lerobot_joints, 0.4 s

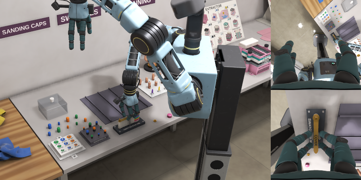R joints 84 51 -120 131 -118 68 -45, 303 -162 70, 0 0 -100, 66 -75 0, 18, tips 19 -17 131, 19 17 131, -19 17 131, -19 -17 131. L joints 154 6 -139 46 -23 115 -64, 454 141 624, 0 0 -100, 0 -100 0, 112, tips 19 66 131, 19 -66 131, -19 -66 131, -19 66 131. Torso joints 770. Base. Camera 187 1280 1168, 5 -84 -55, -100 -8 3
{"right_j1.pos": 83.9, "right_j2.pos": 51.4, "right_j3.pos": -120.0, "right_j4.pos": 131.3, "right_j5.pos": -117.8, "right_j6.pos": 67.5, "right_j7.pos": -44.6, "right_grip.pos": 16, "right_thumb_x.pos": 18.6, "right_thumb_y.pos": -17.0, "right_thumb_z.pos": 131.4, "right_index_x.pos": 18.6, "right_index_y.pos": 16.9, "right_index_z.pos": 130.8, "right_middle_x.pos": -18.6, "right_middle_y.pos": 16.7, "right_middle_z.pos": 131.1, "right_ring_x.pos": -18.6, "right_ring_y.pos": -16.7, "right_ring_z.pos": 131.4, "left_j1.pos": 154.2, "left_j2.pos": 6.2, "left_j3.pos": -138.9, "left_j4.pos": 46.3, "left_j5.pos": -23.5, "left_j6.pos": 115.2, "left_j7.pos": -63.9, "left_grip.pos": 100, "left_thumb_x.pos": 18.6, "left_thumb_y.pos": 66.1, "left_thumb_z.pos": 131.1, "left_index_x.pos": 18.6, "left_index_y.pos": -66.1, "left_index_z.pos": 131.0, "left_middle_x.pos": -18.6, "left_middle_y.pos": -66.1, "left_middle_z.pos": 131.0, "left_ring_x.pos": -18.6, "left_ring_y.pos": 66.1, "left_ring_z.pos": 131.0, "t1.pos": 770.5, "forward.pos": 0.0, "left.pos": 0.0, "turn_left.pos": 0.0}

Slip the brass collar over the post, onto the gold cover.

{"right_j1.pos": 89.1, "right_j2.pos": 54.7, "right_j3.pos": -116.2, "right_j4.pos": 136.4, "right_j5.pos": -111.0, "right_j6.pos": 72.2, "right_j7.pos": -45.9, "right_grip.pos": 16, "right_thumb_x.pos": 18.6, "right_thumb_y.pos": -17.2, "right_thumb_z.pos": 131.4, "right_index_x.pos": 18.6, "right_index_y.pos": 17.1, "right_index_z.pos": 130.7, "right_middle_x.pos": -18.6, "right_middle_y.pos": 15.9, "right_middle_z.pos": 131.1, "right_ring_x.pos": -18.6, "right_ring_y.pos": -16.9, "right_ring_z.pos": 131.3, "left_j1.pos": 154.1, "left_j2.pos": 6.2, "left_j3.pos": -138.9, "left_j4.pos": 46.3, "left_j5.pos": -23.5, "left_j6.pos": 115.3, "left_j7.pos": -63.9, "left_grip.pos": 100, "left_thumb_x.pos": 18.6, "left_thumb_y.pos": 66.1, "left_thumb_z.pos": 131.1, "left_index_x.pos": 18.6, "left_index_y.pos": -66.1, "left_index_z.pos": 131.0, "left_middle_x.pos": -18.6, "left_middle_y.pos": -66.1, "left_middle_z.pos": 131.0, "left_ring_x.pos": -18.6, "left_ring_y.pos": 66.1, "left_ring_z.pos": 131.0, "t1.pos": 770.5, "forward.pos": -0.1, "left.pos": 0.0, "turn_left.pos": 0.0}
